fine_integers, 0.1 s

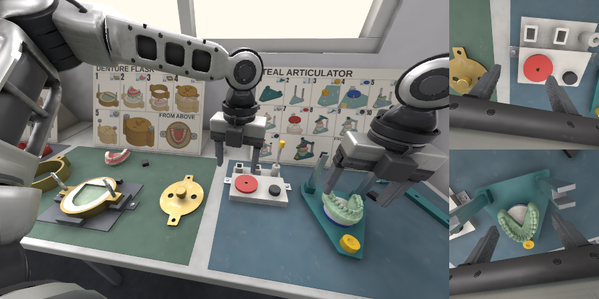R 413 -119 80, 0 0 -100, 10 -100 0, 86. L 400 128 82, 0 0 -100, 12 -99 0, 73. Base. Camera 121 36 326, 75 33 -57, 40 -91 0
41259,-11939,7957,31365,1557,-58,8581,39993,12779,8174,-31354,-1883,23,7257,0,0,0

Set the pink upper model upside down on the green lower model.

41225,-16229,9814,31392,-1087,-52,8581,39985,12755,8182,-31350,-1883,20,7257,6,2,1
